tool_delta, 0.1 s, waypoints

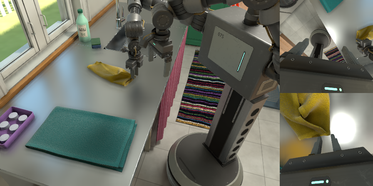R -25 789 1024, 0 100 0, 53 0 85, 30. L 78 522 740, 0 100 0, -46 0 89, 110. Camera 821, 0 67 74, 100 -1 0

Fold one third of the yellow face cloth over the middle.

R483511490500500500500 L500500499500500500500
